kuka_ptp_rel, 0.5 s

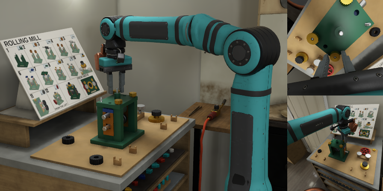R joints 26 -4 98 0 87 15, 559 -239 175, 0 0 -100, 65 76 0, 33. Camera -54 1172 576, 33 -91 -27, -94 -34 0

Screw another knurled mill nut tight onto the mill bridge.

PTP_REL {A1 0.00, A2 0.00, A3 0.00, A4 -0.01, A5 0.05, A6 7.43}
GRIP(0.0)
